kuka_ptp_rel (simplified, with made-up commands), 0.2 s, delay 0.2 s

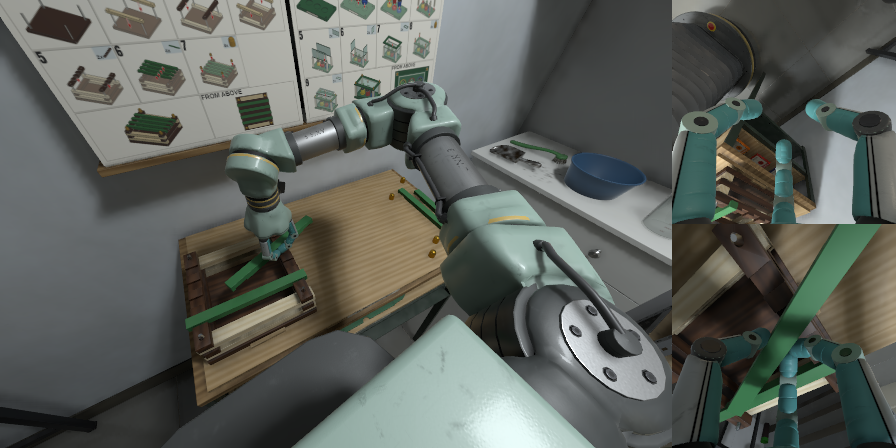R joints 99 34 -102 112 -118 95 31, 462 -128 267, 5 1 -100, -95 -31 -5, 15, tips 0 -23 147, 7 9 142, -7 9 142. L joints 122 88 -115 134 133 -114 -23, 301 402 297, 0 0 -100, 29 96 0, 49, tips 0 33 147, 28 -17 146, -28 -16 147. Torso joints 428. Base. Head -34 46. Camera 92 -44 715, 57 -40 -72, -57 -82 0

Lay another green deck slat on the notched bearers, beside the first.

R: PTP_REL {A1 -1.45, A2 -3.12, A3 0.90, A4 -0.23, A5 -1.72, A6 0.99, A7 8.31}
R: GRIP(0.0)
R: SET_index({index_x -2.8, index_y 1.5, index_z -1.0})
R: SET_middle({middle_x 3.8, middle_y 2.7, middle_z -1.0})
L: PTP_REL {A1 0.02, A2 -0.10, A3 0.01, A4 0.10, A5 0.03, A6 0.00, A7 0.19}
L: GRIP(49.2)
